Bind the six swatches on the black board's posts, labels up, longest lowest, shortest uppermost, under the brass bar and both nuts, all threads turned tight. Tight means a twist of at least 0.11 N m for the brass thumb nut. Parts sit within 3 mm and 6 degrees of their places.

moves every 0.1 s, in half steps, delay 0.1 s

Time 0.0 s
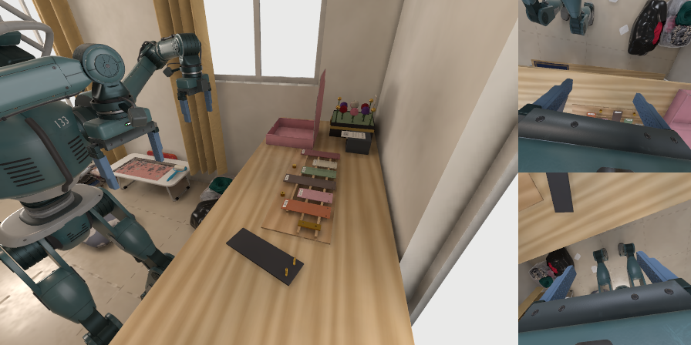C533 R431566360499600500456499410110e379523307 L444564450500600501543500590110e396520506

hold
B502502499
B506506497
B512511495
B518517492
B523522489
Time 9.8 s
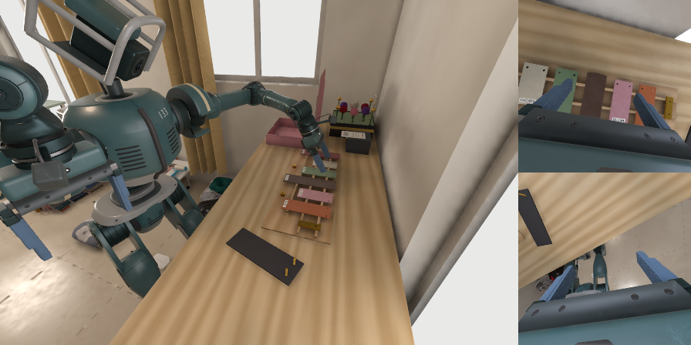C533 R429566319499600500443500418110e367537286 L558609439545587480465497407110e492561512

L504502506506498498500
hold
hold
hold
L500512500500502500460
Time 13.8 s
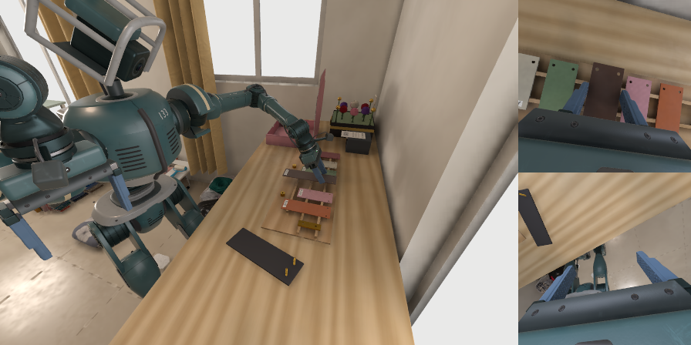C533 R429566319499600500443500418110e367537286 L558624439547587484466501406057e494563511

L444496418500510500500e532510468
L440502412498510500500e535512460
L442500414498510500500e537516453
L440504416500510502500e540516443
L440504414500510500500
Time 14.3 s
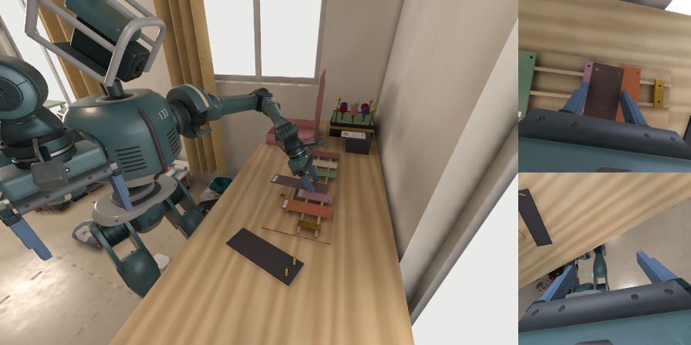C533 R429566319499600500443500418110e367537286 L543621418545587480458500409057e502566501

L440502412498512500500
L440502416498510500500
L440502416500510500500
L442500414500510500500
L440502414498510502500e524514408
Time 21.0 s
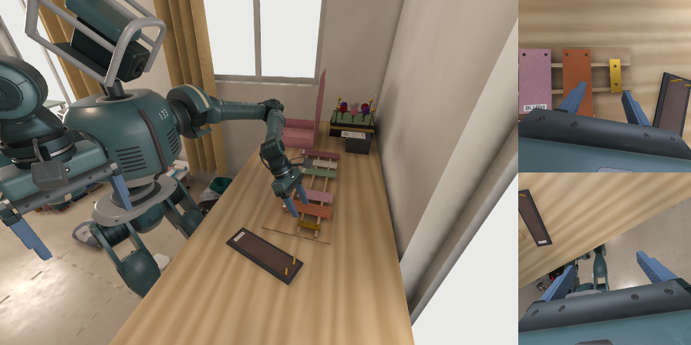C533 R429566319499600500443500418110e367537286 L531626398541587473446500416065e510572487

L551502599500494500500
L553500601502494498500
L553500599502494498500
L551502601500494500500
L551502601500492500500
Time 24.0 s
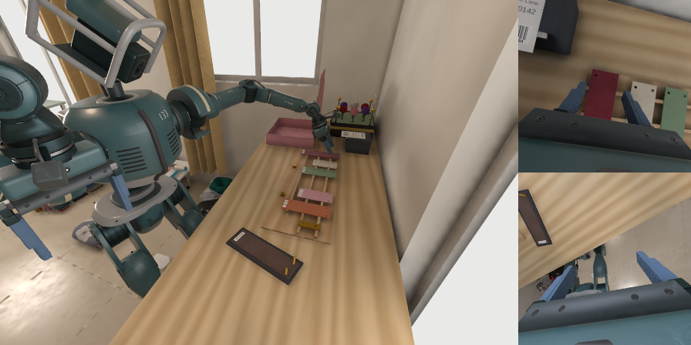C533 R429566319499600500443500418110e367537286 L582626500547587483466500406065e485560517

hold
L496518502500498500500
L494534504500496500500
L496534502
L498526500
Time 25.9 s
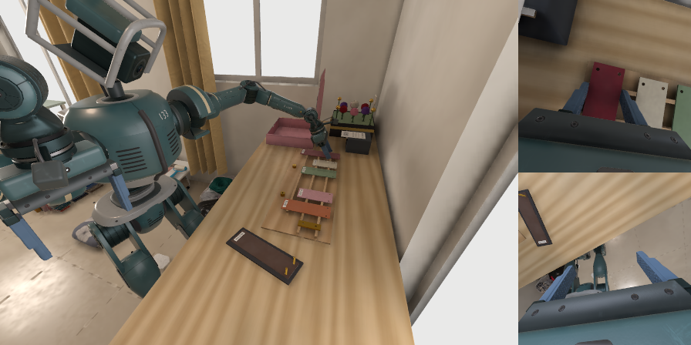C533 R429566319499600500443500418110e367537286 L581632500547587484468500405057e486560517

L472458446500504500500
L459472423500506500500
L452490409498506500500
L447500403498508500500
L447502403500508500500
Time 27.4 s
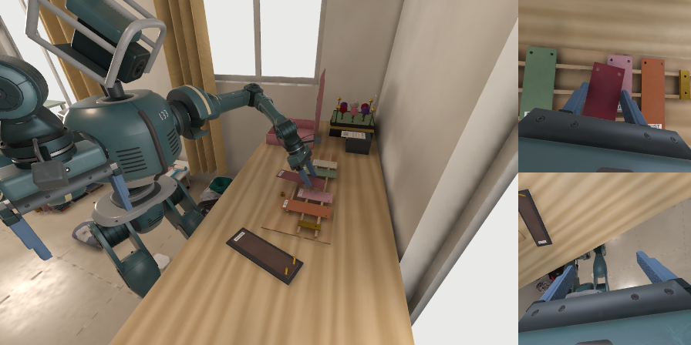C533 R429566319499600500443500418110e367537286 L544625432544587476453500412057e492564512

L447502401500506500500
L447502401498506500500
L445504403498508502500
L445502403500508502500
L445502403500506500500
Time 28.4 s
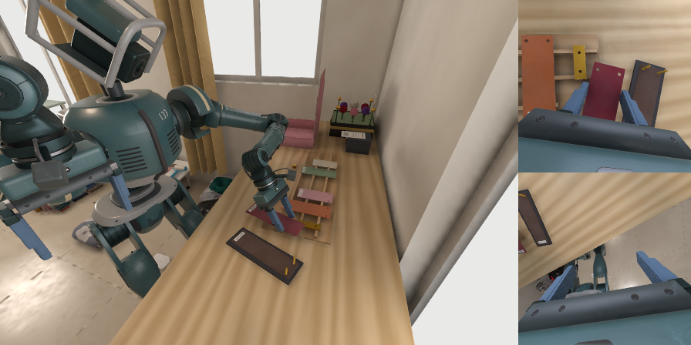C533 R429566319499600500443499418110e367537286 L515626379541587471443500418057e514583465

L454502419500506500500e496512408
L466500442
L480500467498502500500
L493500486
hold
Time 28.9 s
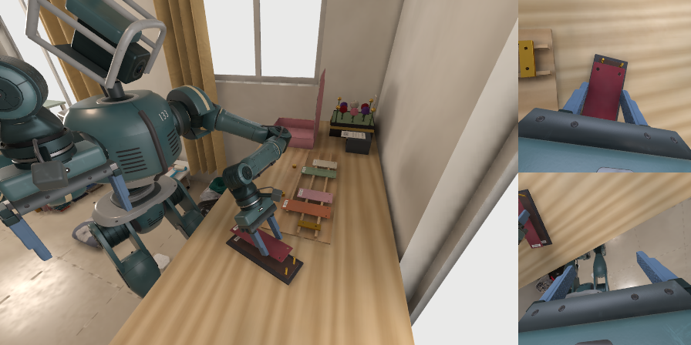C533 R429566319499600500443500418110e367538286 L505627360540587469439500421057e514586444

L500500500
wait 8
L502498500
hold
hold
hold
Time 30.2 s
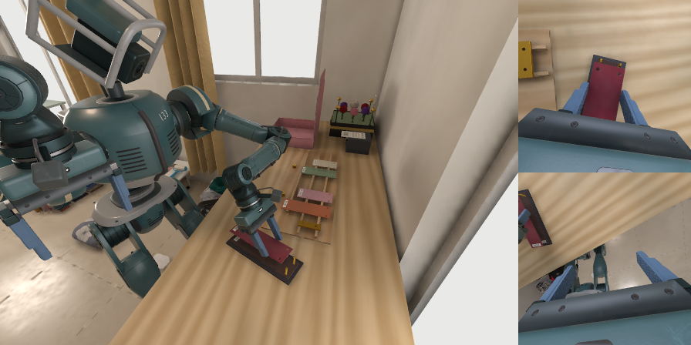C533 R429566319499600500443500418110e367538286 L505627359539587469439500421057e514586444

L511504491
L521508481
L521510481
L515510485500500500500
L508508493
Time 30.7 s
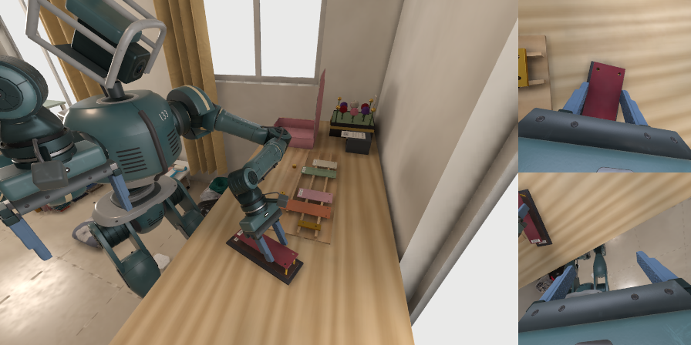C533 R429566319499600500443500418110e367538286 L509628356539587469439500421057e513586442

L502504498
L500502500
L500502502
hold
L498502500
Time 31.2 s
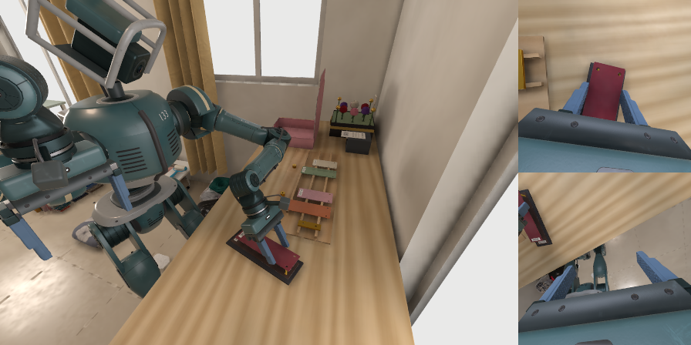C533 R429566319499600500443500418110e367538286 L510629356539587469439500421057e513587442

hold
L500504498
L502504498
hold
hold
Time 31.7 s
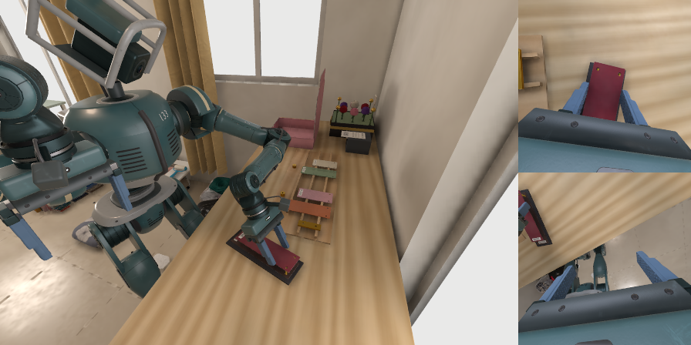C533 R429566319499600500443500418110e367538286 L510630355539587469439500421057e513587442

L500502502
hold
L500504500
L500510500
L498518500
L500520500
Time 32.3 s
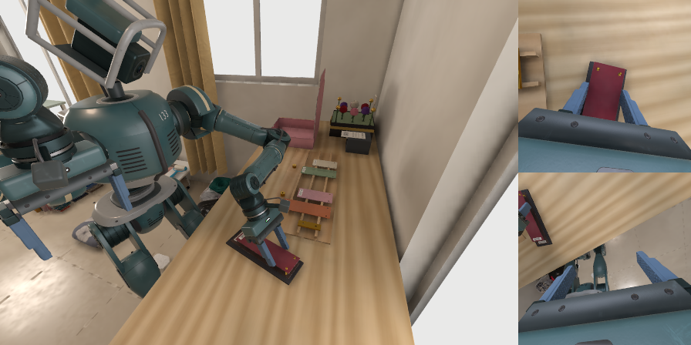C533 R429566319499600500443500418110e367538286 L510632355539587469439500421057e513587442

L500518500
L500510500
L500504500
hold
hold
hold
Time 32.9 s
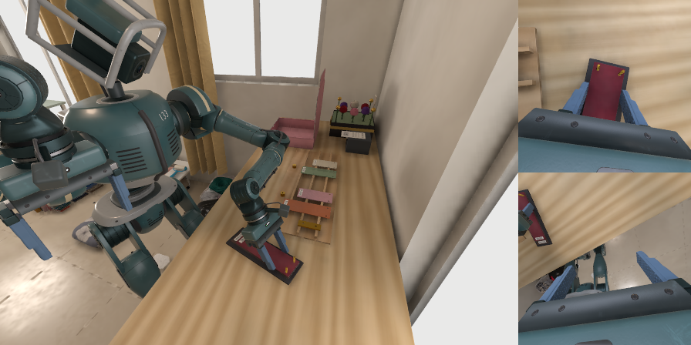C533 R429566319499600500443500418110e367538286 L510635355539587469439500421057e512589442

L500500500500500500510
L500500500500500500508
hold
hold
L500488500
L502466502
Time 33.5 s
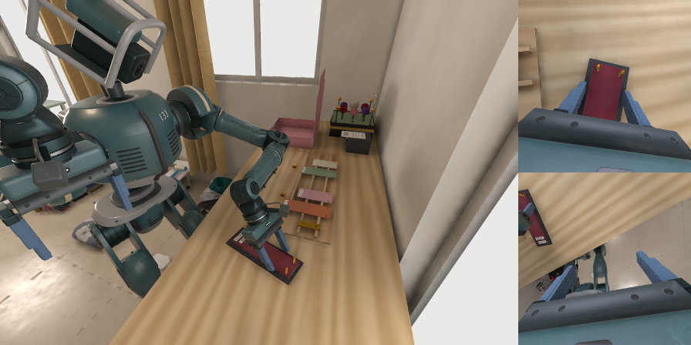C533 R429566319499600500443500418110e367538286 L510635355539587469439500421065e512589442

L515454517500496500500
L533456544502492500500
L550470565502488500500
L561488578500486500500
L564500584500484500500
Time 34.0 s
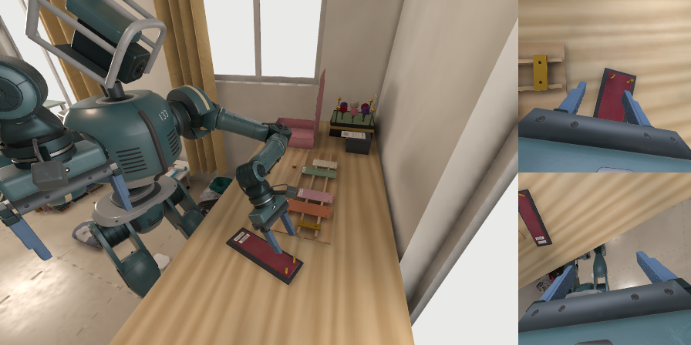C533 R429566319499600500443500418110e367538286 L516625364541587472443500418065e515584450

L564502584500484500500e498482584
L566502584500484500500e494478583
L566502586502484500500
L564502584502486500500
L562502582502486500500
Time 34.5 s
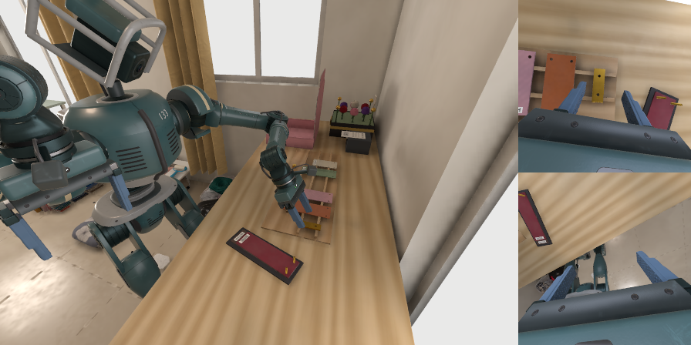C533 R429566319499600500443500418110e367537286 L533625387545587478456500410065e514580473

L553502571500486500500
L538500552500490500500
L522500531
L511500511500498500500
hold
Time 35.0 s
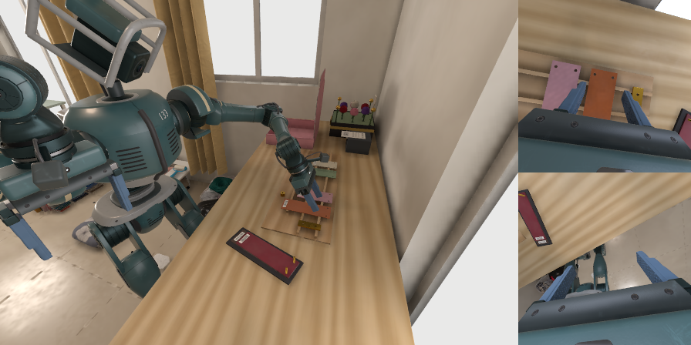C533 R429566319499600500443500418110e367537286 L545625403546587483465500406065e510577486

hold
hold
hold
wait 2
L496520500500498500500
L492536503500496500500
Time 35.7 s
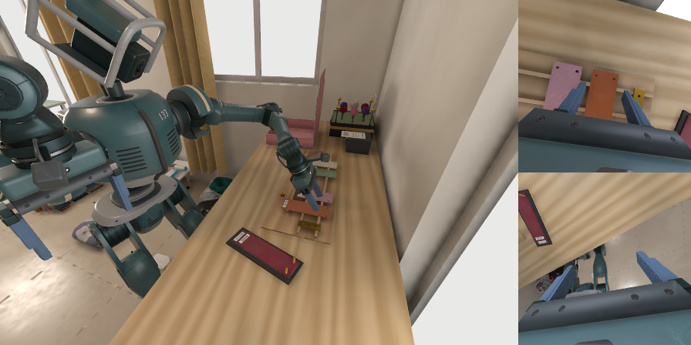C533 R429566319499600500443500418110e367537286 L546626403547587483466500406065e510577486

L492538503
L496530500
L500516500
L500506502
hold
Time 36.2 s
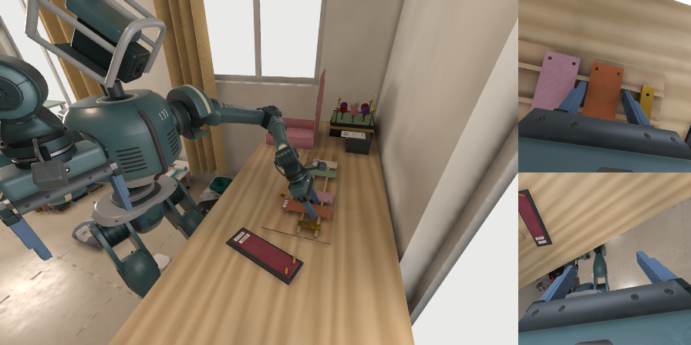C533 R429566319499600500443500418110e367537286 L544633404547587484467500405065e509580486

hold
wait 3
L500500500500500500488
hold
hold
hold
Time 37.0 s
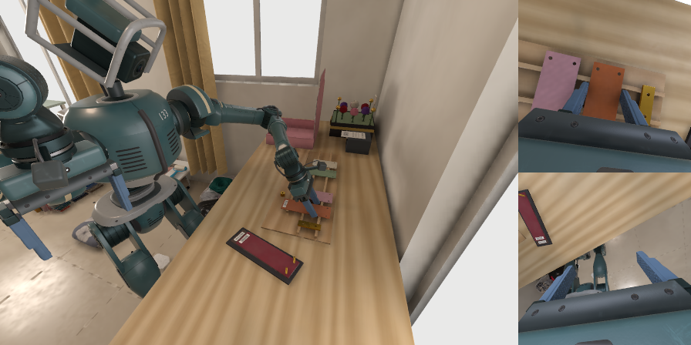C533 R429566319499600500443500418110e367537286 L544633404547587484467500405057e509580486

L500488498500500500493
L498466498
L485454485500504500500e509480491
L465458460500508500500
L446472440500512500500
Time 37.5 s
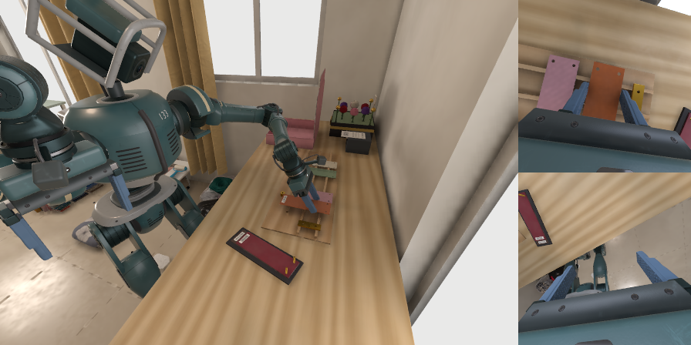C533 R429566319499600500443500418110e367537286 L542626402547587483466500406057e510577485

L435490428500516500500
L431502423500516500500
L428506421500516500500
L428506421500516500500
L428506421498518500500
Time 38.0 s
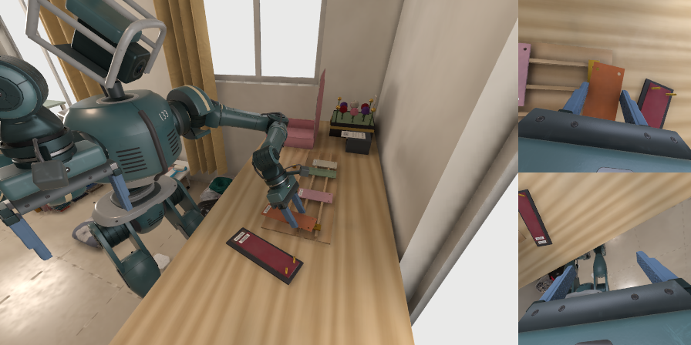C533 R429566319499600500443500418110e367537286 L524625381544587477452501412057e514581469

L431504423498516500500e503510422
L431506427500516500500
L440504436500514500500
L459502455500510502500
L476500474500506502500
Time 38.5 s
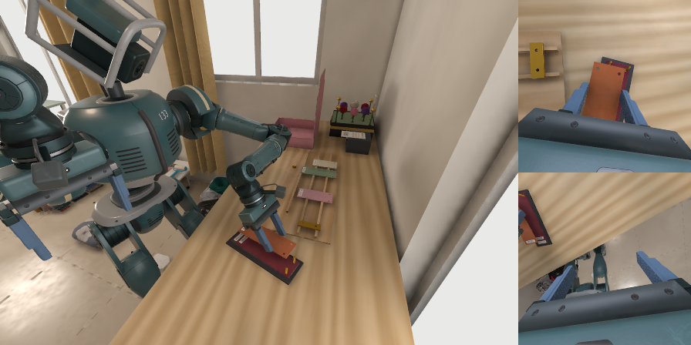C533 R429566318499600500443500418110e367537286 L507626362540587471440501420057e514585447

hold
L498500498
hold
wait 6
L511504489
L521508481
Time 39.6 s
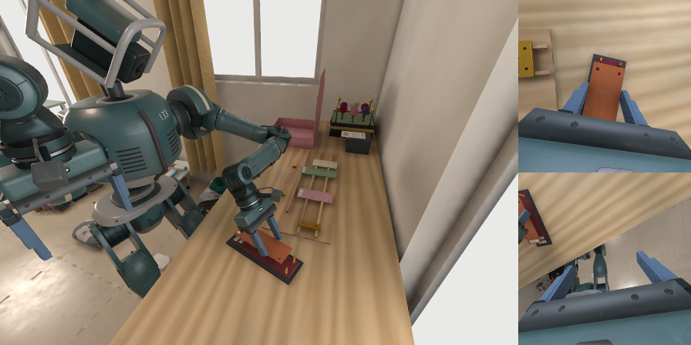C533 R429566319499600500443500418110e367537286 L505626360539587470439500421057e514586443

L521510481
L515510485
L507506491500498498500
L504504498
hold
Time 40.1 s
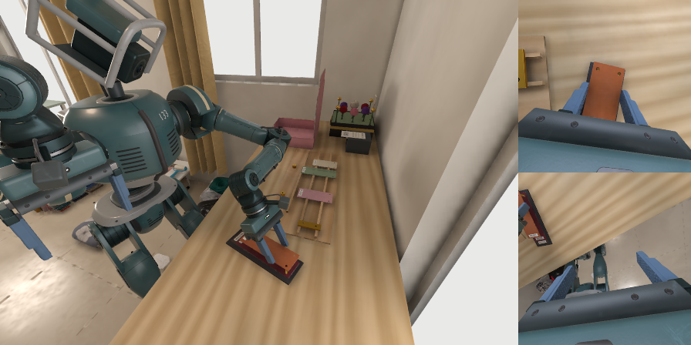C533 R429566319499600500443500418110e367537286 L509629356540587470439500420057e513586441

L500502502
L498502502
L496502500
L498502498
L500502498
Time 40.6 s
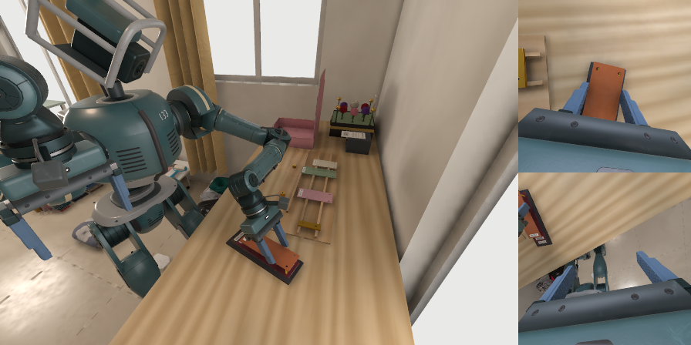C533 R429566319499600500443500418110e367537286 L509629356540587470440501420057e513587441

L502502498
L502502500
L502502502
L500502502
hold
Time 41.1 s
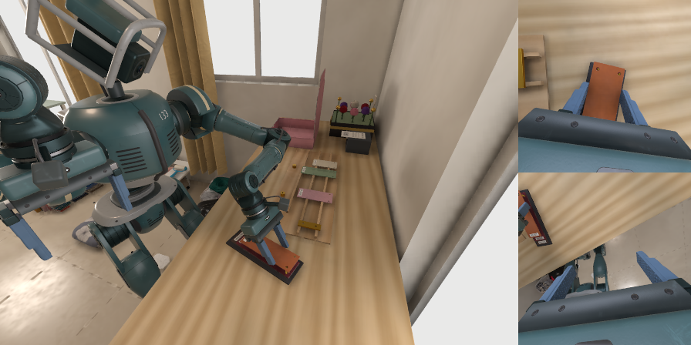C533 R429566319499600500443500418110e367537286 L509630355540587470440501420057e513587441

L498504500
L498512500
L500518500
L500518500
L500516500
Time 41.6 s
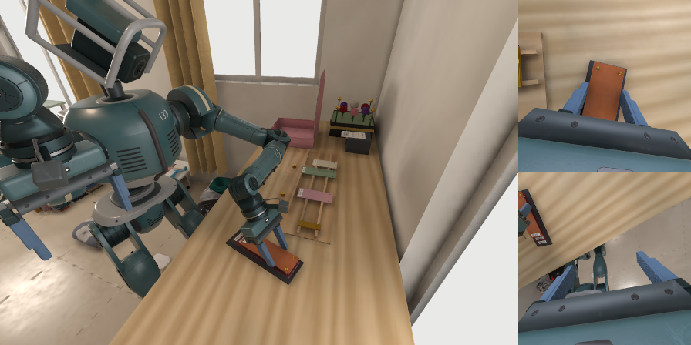C533 R429566319499600500443500418110e367537286 L509632356540587470440501420057e512588441

L500510500
hold
hold
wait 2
L500500500500500500510
L500500500500500500508
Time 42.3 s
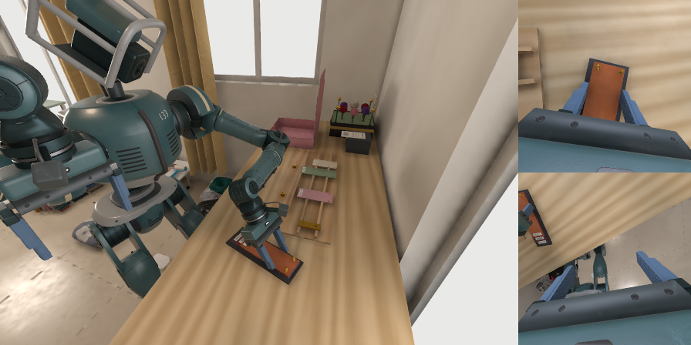C533 R429566319499600500443500418110e367537286 L509634356540587470440501420057e512589442

hold
hold
L502488500
L502466502
L511454521
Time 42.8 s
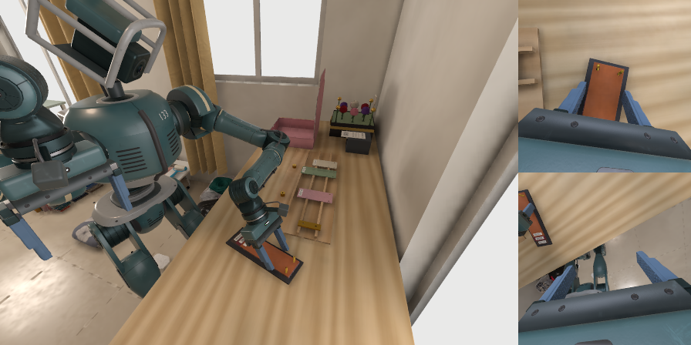C533 R429566319499600500443500418110e367537286 L509633356540587470440501420065e512589442

L525458550500496500500
L541472573500494500500
L548488589500492500500
L551500595500492502500
L553502595500492500500e493478605
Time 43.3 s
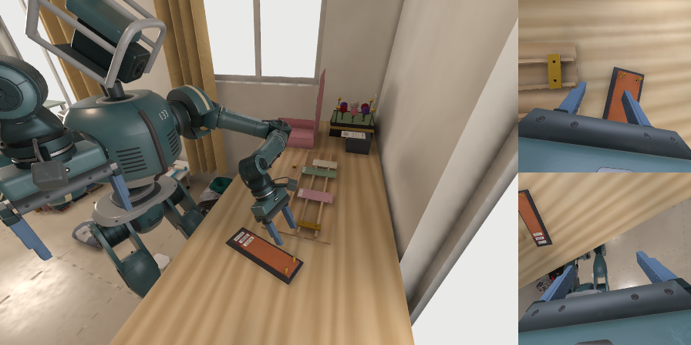C533 R429566319499600500443500418110e367537286 L517624370541587472443500418065e515584457

L553502595500492500500e487472603
L551502597500492500500
L551502595500494500500
L551502595502492500500
L551502595502492500500
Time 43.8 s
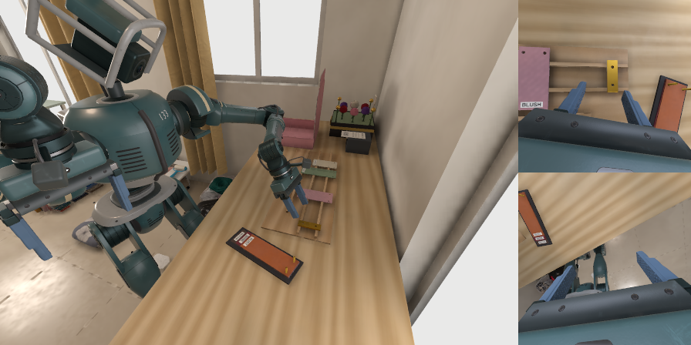C533 R429566319499600500443500418110e367537286 L531625397543587474449499414065e510577485

L553502597500492500500
L553502597500492500500
L551502595500492500500
L551502597502492500500
L549502597502492500500
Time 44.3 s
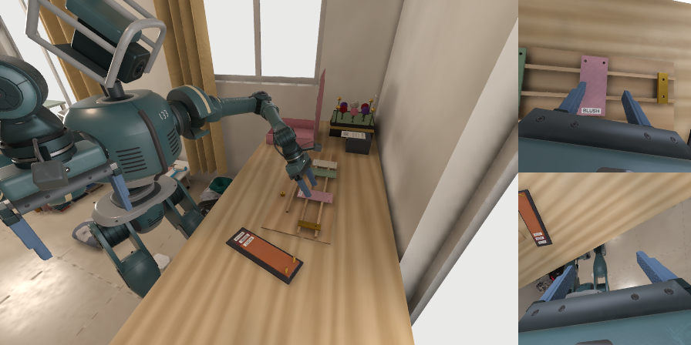C533 R429566319499600500443500418110e367537286 L544625423544587477456499410065e498568505

L551502595500492500500
L551502595500494500500
L549502595500494500500
L548502593500492500500
L541502579502492500500
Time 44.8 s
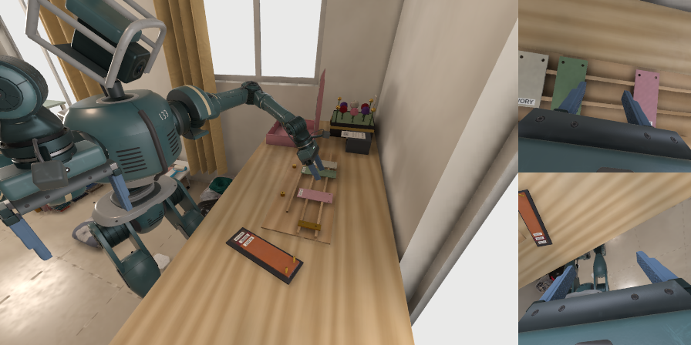C533 R429566319499600500443500418110e367537286 L558625449546587480462499408065e488560516

L530500558
L516500533500498500500
L507500514500498500500
hold
L500500500
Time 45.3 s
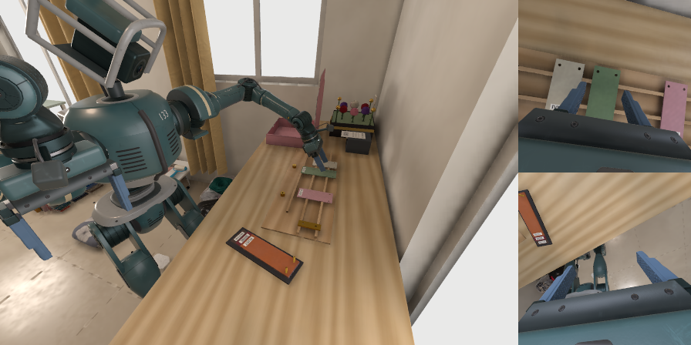C533 R429566319499600500443500418110e367537286 L565625462547587482465499406065e485558518

hold
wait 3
L502518496500498500500
L503534492500496500500
L504538494500496500500
L502528496
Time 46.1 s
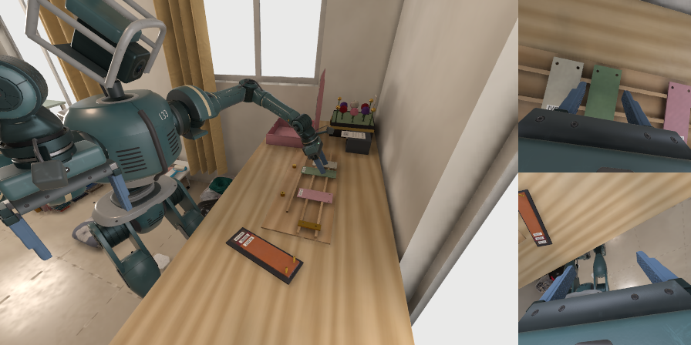C533 R429566319499600500443500418110e367537286 L565629462547587483467500406065e486559517

L500516500
hold
hold
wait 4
L500500500500500500488
hold
